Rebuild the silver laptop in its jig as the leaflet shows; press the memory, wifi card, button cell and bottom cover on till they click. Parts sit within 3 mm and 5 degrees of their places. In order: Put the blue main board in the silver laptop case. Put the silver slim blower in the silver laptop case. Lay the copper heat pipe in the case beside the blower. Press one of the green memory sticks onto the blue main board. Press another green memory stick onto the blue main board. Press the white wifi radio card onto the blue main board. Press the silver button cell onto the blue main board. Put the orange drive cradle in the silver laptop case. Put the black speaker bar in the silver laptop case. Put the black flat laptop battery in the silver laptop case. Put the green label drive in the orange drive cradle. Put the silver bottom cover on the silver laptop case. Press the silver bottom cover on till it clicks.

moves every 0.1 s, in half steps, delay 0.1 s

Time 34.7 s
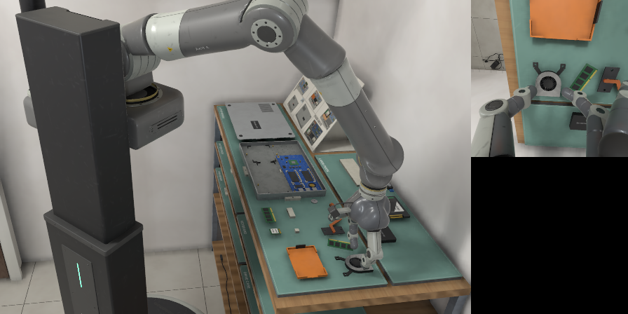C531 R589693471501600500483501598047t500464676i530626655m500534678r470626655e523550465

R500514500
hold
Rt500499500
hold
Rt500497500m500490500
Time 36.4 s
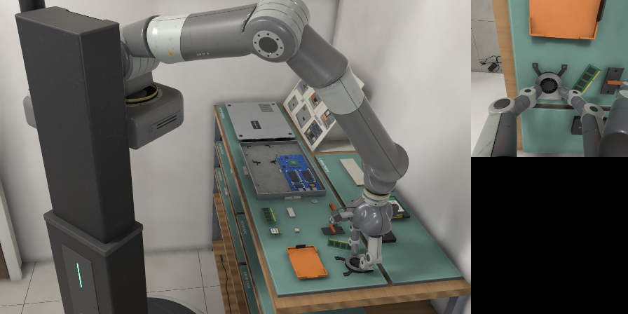C531 R590695471500600501483499598031t500473678i530626655m500528682r470626655e524553464

R495454519499500496500e485458504
R487442538499500493500m500488497e480438513
R483454568499500486500t500508498
R477474590501500482500
R473482601502500480500
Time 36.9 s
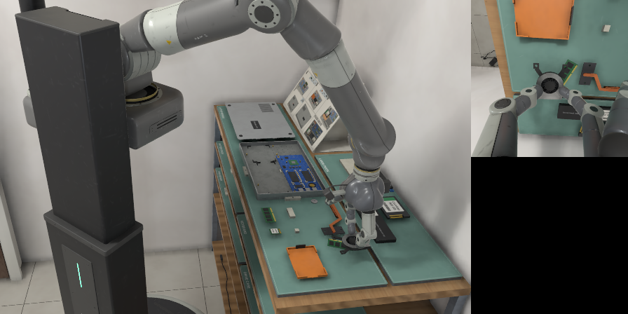C531 R587685482508600500483501598031t500475678i530626655m500529682r470626655e520541468

R474482598502500480500
R476484588502500483500
R480488578502500486500
R481490572501500489500
R482490573502498493500
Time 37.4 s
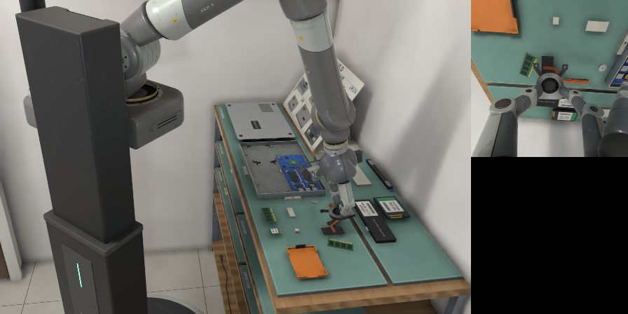C531 R581681506524597502483503599031t500475678i530626655m500529682r470626655e520526491

R482492573502498493500
R481494575502500493500
R479494589503500495500
R477492598505500496500
R475494600506498498500
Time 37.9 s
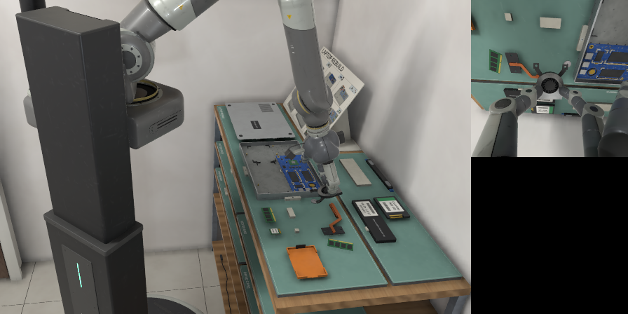C531 R576678529530595505483500599031t500475678i530626655m500529682r470626655e518521520

R476498601506498501500
R478502603504500502500
R478502603504498505500
R476504601503498507500
R476506601500500510500
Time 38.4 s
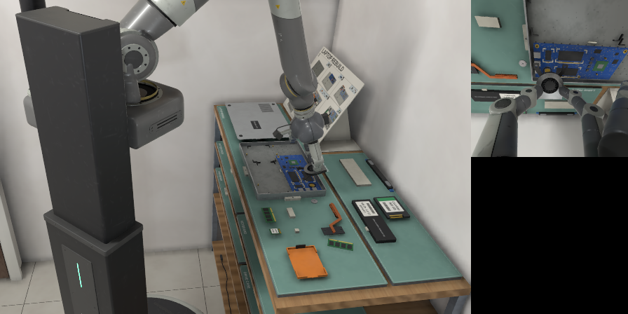C531 R569678557528595509482496598031t500475678i530626655m500529682r470626655e513521538

R478508603499500511500
R479508604498498514500
R478510603495498517500e525536503
R481510600494500518500e527544511
R479514602495500519500e524550524
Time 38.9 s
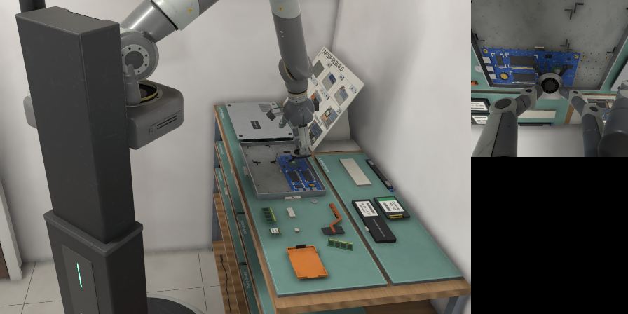C531 R563681586516599506482497598031t500475678i530626655m500529682r470626655e516527543

R479516602495500519500e522556534
R480520596494498518500e520562541
R483526578496500514500
R491538543499500508500
R497536513
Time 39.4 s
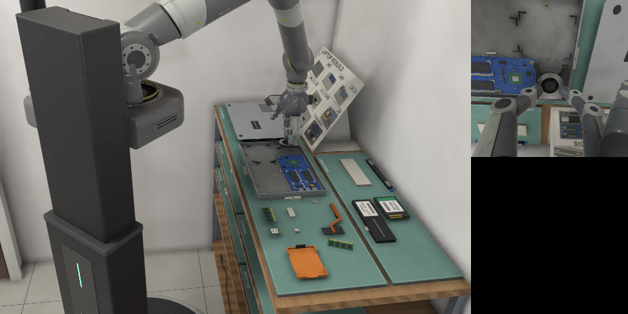C531 R557687610500600501483499598031t500475678i530626655m500529682r470626655e521542553

R502520499
hold
hold
R499500498503502500500
R499504496504502502500
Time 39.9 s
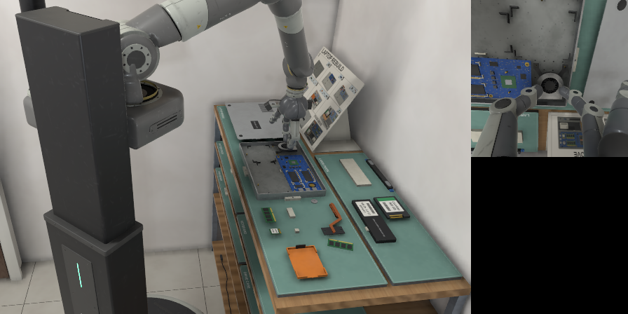C531 R557691610499600502482498598031t500475678i530626655m500529682r470626655e523547555

R500510497
R502514499
hold
R500502500
hold
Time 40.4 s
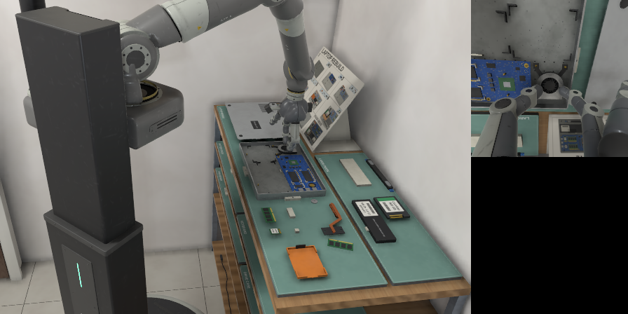C531 R558693610499600503483497598031t500475678i530626655m500529682r470626655e524548553

hold
Rt500480499m500504500
Rt500483498m500506500
Rt500484497m500509500
Rt500484498m500510501
Rt500496500m500503500
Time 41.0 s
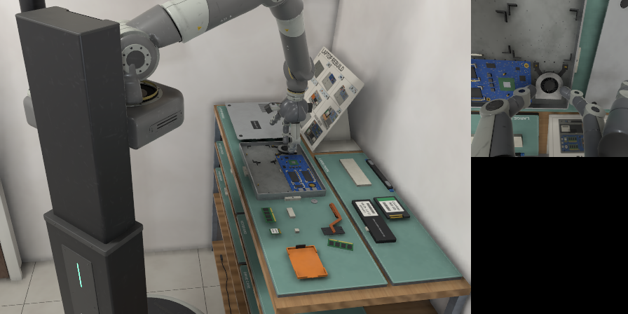C531 R558693610499600503483497599049t500461676i530626655m500533682r470626655e524549553

Rt500501501m500500499
Rt500505501m500498499
Rm500496498
Rt500503500m500498499
Rt500503500m500500498
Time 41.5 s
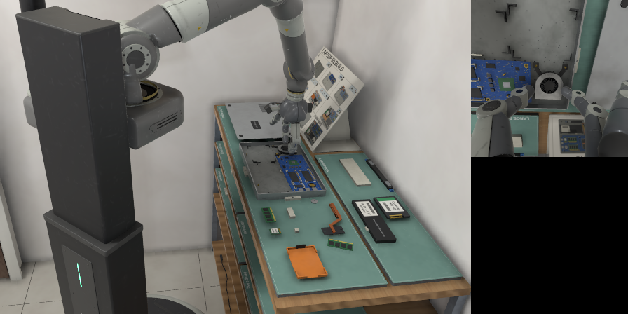C531 R558693610499600503483497599050t500459677i530626655m500532680r470626655e524549554

Rt500503500m500502499
Rt500503500m500503499
R500496497t500503499m500502499
R501478489503506497500
R503460475505512493500
R508460452507520489500
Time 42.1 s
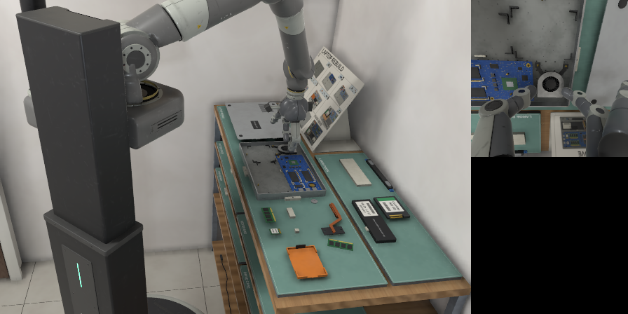C531 R558690608500600505486495599048t500463676i530626655m500534678r470626655e524546552

R510474436508526488500
R511482427510530487500
R512484426512530486500
R511484427512530486500
R511484424510532487500
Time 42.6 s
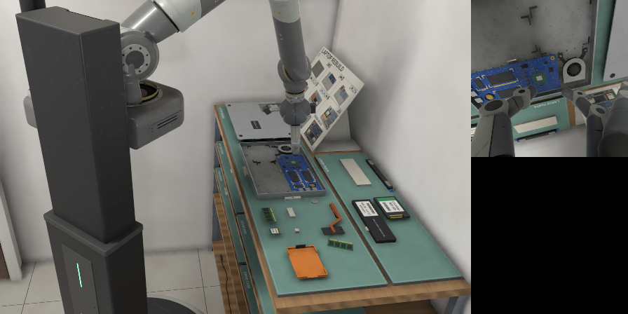C531 R561683590515598512511486598047t500463676i530626655m500534678r470626655e518531546

R513484423508532488500
R513486423508532491500
R513490420508534494500
R514492419506534495500
R515494416505534496500
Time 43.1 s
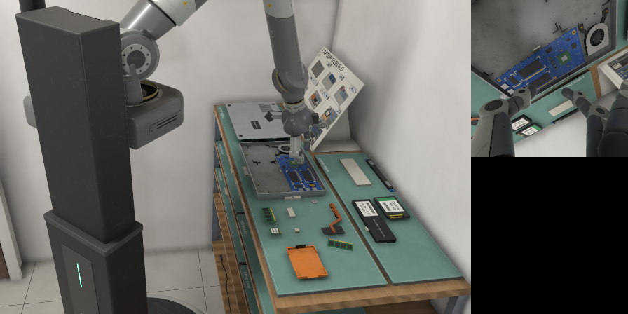C531 R565680569528595514540476588047t500463676i530626655m500534678r470626655e512522545

R515494416504534499500
R515498416504534502500
R516500415505534503500
R518502417505536503500
R516504418504536502500
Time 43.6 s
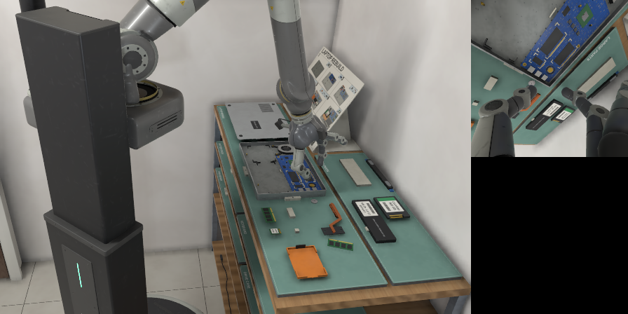C531 R569679545531595509566472569047t500463676i530626655m500534678r470626655e514520535

R516506418504534502500
R515510416505534503500
R516512415505534503500
R516512415504534502500
R516512418504534502500
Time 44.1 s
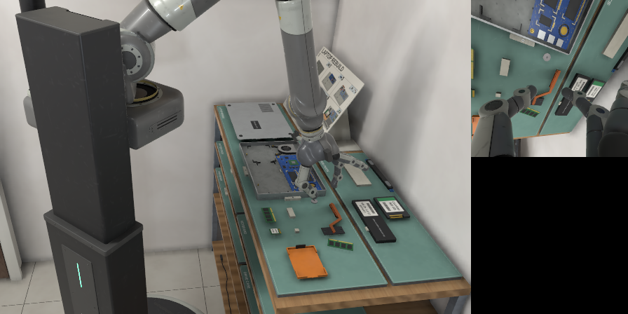C531 R574681522531595503586471542047t500463676i530626655m500534678r470626655e519522521

R516514421504534502500
R513512433504528502500
R507508451503520500500
R506502475500510500500
R502500493500504500500
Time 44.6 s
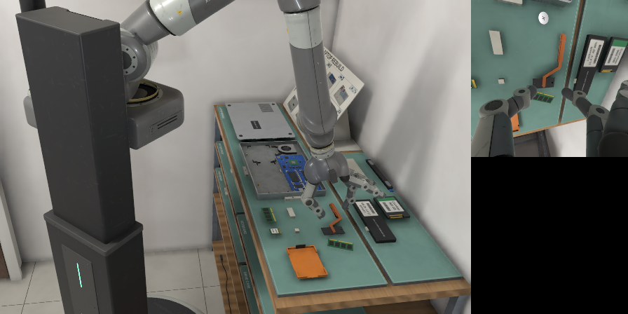C531 R577684504529596499594471517047t500463676i530626655m500534678r470626655e522525508

hold
hold
R500508500501500507500
R504516499500500516500
R509520498499500518500
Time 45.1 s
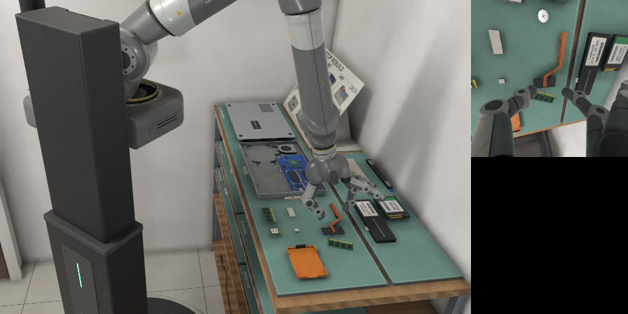C531 R577685504526597499595475516047t500463676i530626655m500534678r470626655e522526507

R508520501501498520500
R504520499502500522500
R506520498502500519500
R507524499502500519500
R507526499501500517500
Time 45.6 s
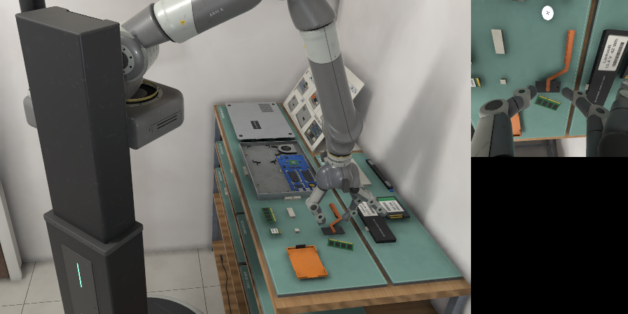C531 R578691504507600500598493517047t500463676i530626655m500534678r470626655e527534501

R504526499500500510500
R502522499
R500512500500500500500
R500504500
hold
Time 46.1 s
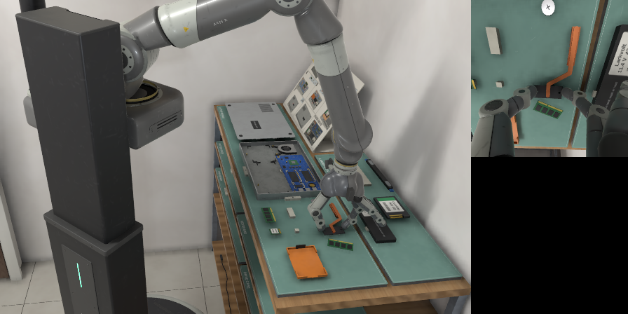C531 R579697504500600500599500517047t500463676i530626655m500534678r470626655e531541500

hold
Rt500498500m500488500
Rt500511500m500491502
Rt500516502m500491502
Rm500491502
Rm500491502
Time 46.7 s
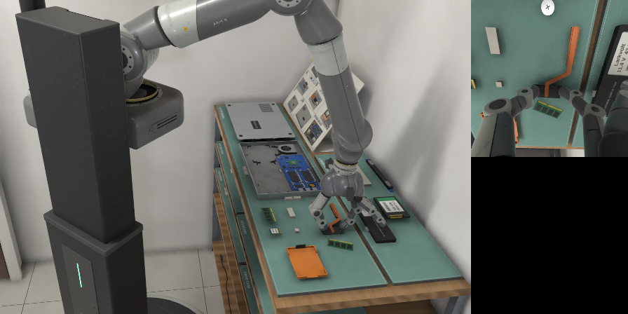C531 R579696504500600500599500517036t500469677i530626655m500529681r470626655e531541500

Rm500489501
Rm500489499
Rt500510498
Rm500491498
hold
hold
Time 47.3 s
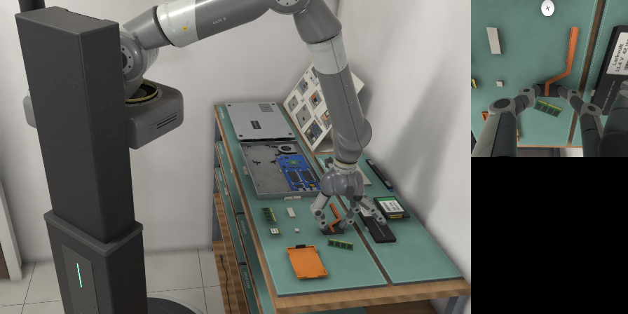C531 R579696504501600500599499517034t500470680i530626655m500526683r470626655e530540500

R500492500
R501476502
R501458502t500507498m500491498
R497450500m500489497
R499466498
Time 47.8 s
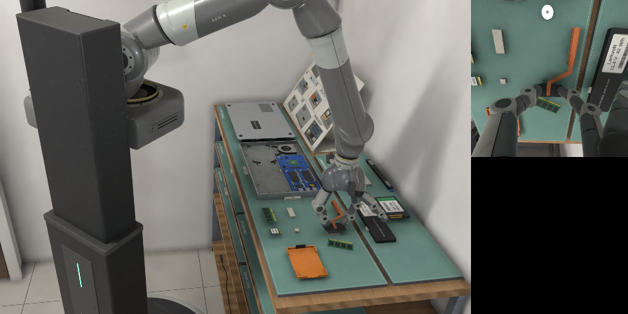C531 R579691504501600500599500517031t500473679i530626655m500527684r470626655e528537500

R500490500t500506499
hold
hold
R491490530501500492500
R483482562503500482500
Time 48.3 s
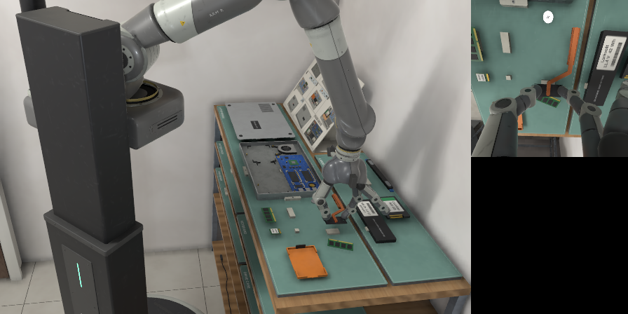C531 R579687504500600500599500517031t500472679i530626655m500527683r470626655e527534500

R477476586504500473500
R474476595506500469500
R475478600506500472500
R473482601506498479500
R475486603507498487500
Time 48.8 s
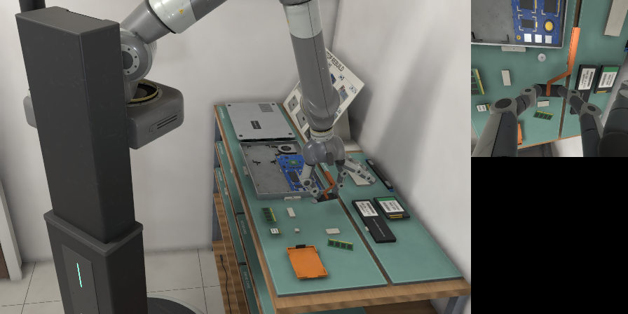C531 R574681526523597504596476516031t500472680i530626655m500527683r470626655e520523517

R476490601507500492500
R476494601506498498500
R478498603504498505500
R479504604502498512500
R478508603498498517500
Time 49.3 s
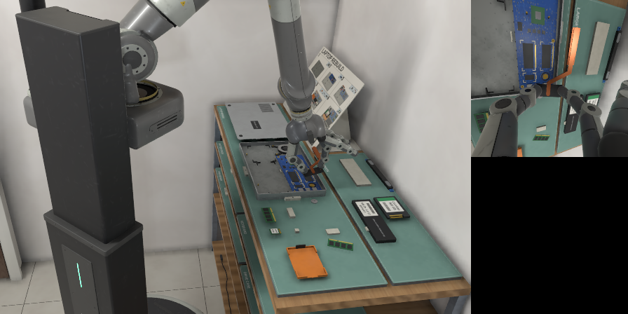C531 R568678554529595509594470515031t500472680i530626655m500527683r470626655e513520537

R479512602495498519500
R482516602493498523500
R482522599490498526500
R485528589492498525500e512554547
R490536554494498515500e520550528
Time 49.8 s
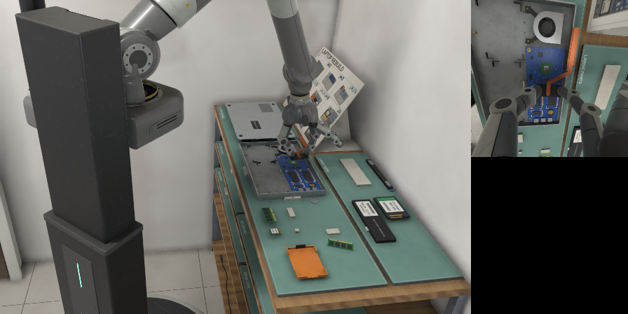C531 R562683582509600504598491518031t500472680i530626655m500527683r470626655e512529554

R497540518e518538513
R500526500e511520504
R499508498503500500500e503504497
Re500498497
hold
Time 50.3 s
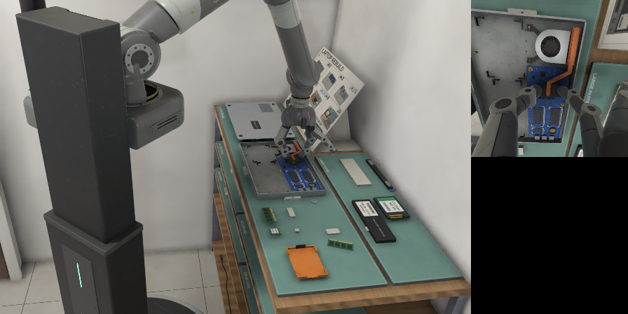C531 R560690590501600502598498519031t500472680i530626655m500527683r470626655e515538559

R502500499
R502506499
R503512497499502498500
R502514499
R500512500
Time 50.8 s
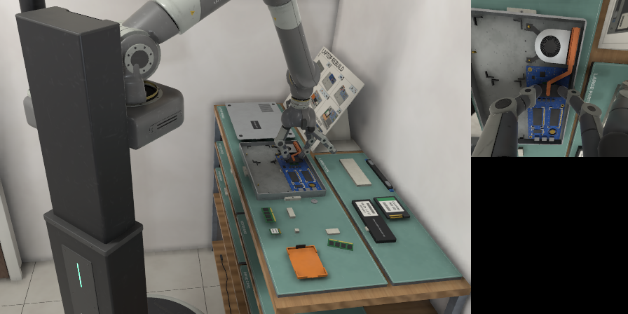C531 R560691589502600502598498518031t500472680i530626655m500527683r470626655e515538559

hold
R502502499
hold
hold
Rt500488499m500506500
Rt500481498m500509500
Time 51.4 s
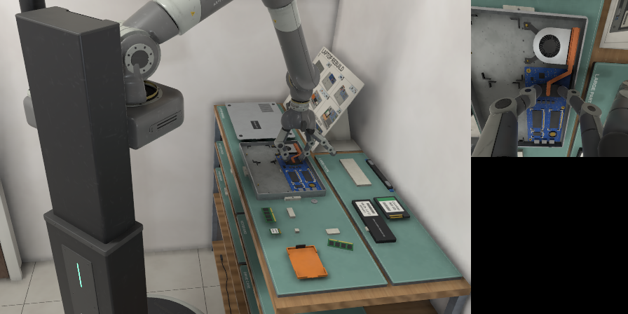C531 R560693590502600501598498518031t500472679i530626655m500527683r470626655e516540560

Rt500483497m500514500
Rt500481497m500508500
Rt500496499m500501498
Rt500504499m500498497
Rt500510500m500499497
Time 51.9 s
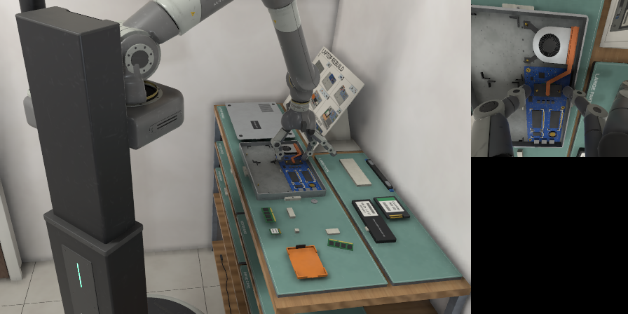C531 R561693589502600501598498518061t500452677i530626655m500536682r470626655e516540560

Rt500509499m500499497
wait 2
Rt500502500m500500499
hold
R500496500
R500480500
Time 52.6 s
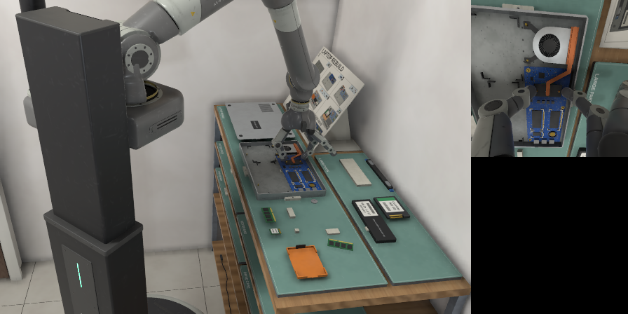C531 R561693589502600501598498518048t500463676i530626655m500534678r470626655e516540560

R500466500
R497476500
R497492500
R500500500
hold
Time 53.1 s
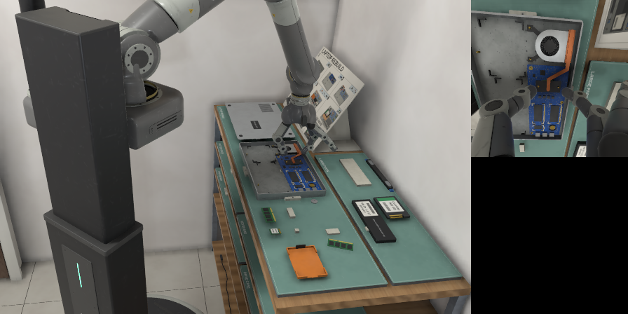C531 R560688589502600501598497518048t500463676i530626655m500534678r470626655e514536559

Rt500512500i500495504m500488500r500494506
Rt500514500i500487511r500484513
Ri500483514m500488500r500482514
Ri500482513r500483512
Ri500481512r500481511
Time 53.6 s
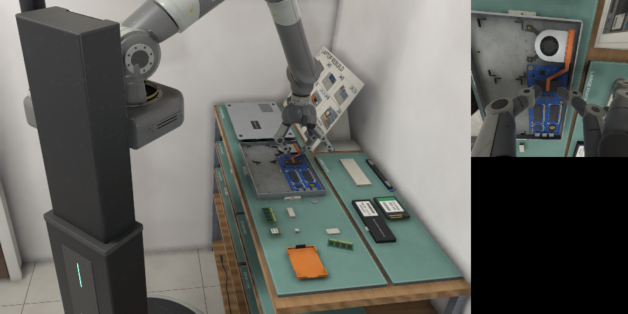C531 R561688589502600501598498518026t500474676i530616664m500524678r470614666e514536559

Ri500481511r500481510
Ri500480509r500480509
Ri500480509r500480508
Ri500479508r500479507
Ri500479506r500479506
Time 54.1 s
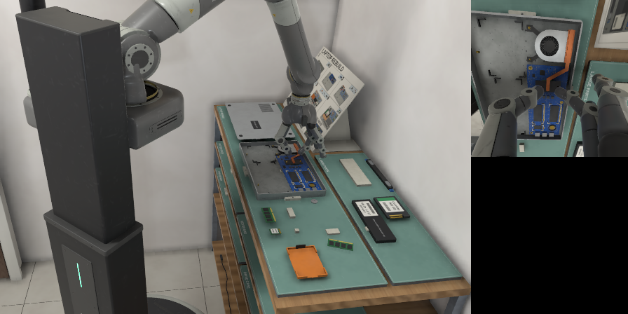C531 R561688589502600501598498518021t500477676i530587681m500521678r470586680e514536559

Ri500479505r500479504
Ri500480504r500479503
Ri500482502r500478502
R502500496499498498500r500480501
R504494476501492492500i500492500r500485500
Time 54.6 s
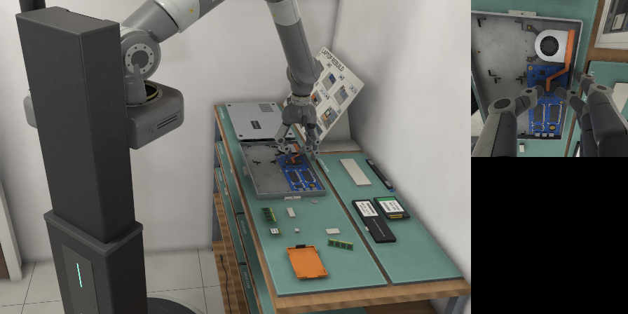C531 R561688589502600501598498518021t500477676i530557689m500521678r470554687e514536559

R507486451503484487500i500493499r500490499
R511480427503478482500i500493499r500493498
R515480416502474478500i500494499r500494498
R513480415501472479500i500493499r500494498
R514480412499472480500i500494499r500494498
